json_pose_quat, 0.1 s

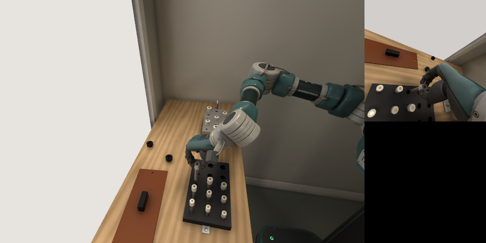R 598 7 983, 0 -1 -100, 89 -46 1, 12, tips 15 33 124, 24 59 125, 7 61 125, -10 43 56, -22 41 51. Base. Camera 584 391 1439, 13 -80 -59, -99 -15 -1
{"arm": {"position": [0.598, 0.007, 0.983], "rotation": [0.004, 0.856, 0.518, -0.001], "gripper": 0.012, "thumb": [0.015, 0.033, 0.124], "index": [0.024, 0.059, 0.125], "middle": [0.007, 0.061, 0.125], "ring": [-0.010, 0.043, 0.056], "little": [-0.022, 0.041, 0.051]}, "base": [0.000, 0.000, 0.000]}

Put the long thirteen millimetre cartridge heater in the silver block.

{"arm": {"position": [0.592, -0.029, 1.015], "rotation": [0.003, 0.867, 0.498, -0.001], "gripper": 0.000, "thumb": [0.017, 0.046, 0.120], "index": [0.023, 0.053, 0.123], "middle": [0.006, 0.055, 0.123], "little": [-0.021, 0.041, 0.051]}}
